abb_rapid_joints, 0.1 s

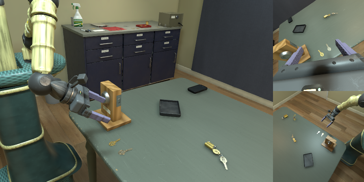R joints 91 52 -16 94 82 70 46, 136 -580 191, 81 -25 -54, -35 -93 -11, 110. Torso joints 672. Camera -164 -1150 581, 55 71 -44, 80 -60 5
MoveAbsJ [90.9,52.3,-15.8,94.0,82.5,70.3,45.8], vmax, fine, tool0;
g_MoveTo 110.0;
Set_torso [671.7];

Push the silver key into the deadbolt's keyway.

MoveAbsJ [91.4,60.1,-14.8,84.9,81.0,70.6,43.9], vmax, fine, tool0;
